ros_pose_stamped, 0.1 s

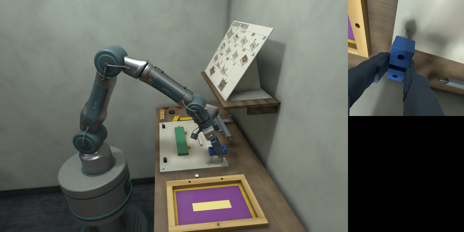R 634 -100 892, 42 -1 -91, 1 100 0, 29. Base. Camera 404 -854 1491, 4 88 -48, 100 -7 -6
pose: {position: {x: 0.6343, y: -0.0996, z: 0.8924}, orientation: {x: 0.006, y: 0.977, z: -0.002, w: 0.215}}
gripper: {position: 0.0293}
base: {forward: 0.0000, left: 0.0000, turn_left: 0.000}

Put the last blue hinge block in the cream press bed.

pose: {position: {x: 0.6332, y: -0.1000, z: 0.8880}, orientation: {x: 0.006, y: 0.977, z: -0.002, w: 0.215}}
gripper: {position: 0.0196}
base: {forward: 0.0001, left: 0.0000, turn_left: 0.000}
